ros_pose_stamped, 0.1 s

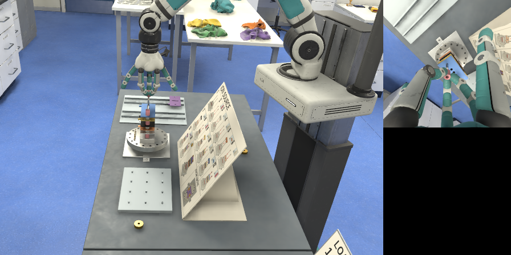R 552 -174 212, 0 0 -100, 31 95 0, 9, tips 0 -11 146, 95 -31 143, 8 10 146, -8 11 147, -92 -30 144. Base. Camera 911 1027 793, -35 -79 -50, -93 37 8
pose: {position: {x: 0.5518, y: -0.1740, z: 0.2123}, orientation: {x: -0.157, y: -0.988, z: -0.002, w: 0.002}}
gripper: {position: 0.0092}
thumb: {thumb_x: 0.0000, thumb_y: -0.0115, thumb_z: 0.1459}
index: {index_x: 0.0947, index_y: -0.0307, index_z: 0.1434}
middle: {middle_x: 0.0078, middle_y: 0.0103, middle_z: 0.1463}
ring: {ring_x: -0.0077, ring_y: 0.0110, ring_z: 0.1466}
little: {little_x: -0.0921, little_y: -0.0303, little_z: 0.1442}
base: {forward: 0.0000, left: 0.0000, turn_left: 0.000}

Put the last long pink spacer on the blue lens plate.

pose: {position: {x: 0.5520, y: -0.1740, z: 0.2062}, orientation: {x: -0.157, y: -0.988, z: -0.002, w: 0.002}}
gripper: {position: 0.0000}
thumb: {thumb_x: 0.0000, thumb_y: 0.0004, thumb_z: 0.1388}
index: {index_x: 0.0994, index_y: -0.0322, index_z: 0.1399}
middle: {middle_x: -0.0014, middle_y: 0.0002, middle_z: 0.1391}
ring: {ring_x: 0.0003, ring_y: 0.0009, ring_z: 0.1395}
little: {little_x: -0.0918, little_y: -0.0302, little_z: 0.1444}
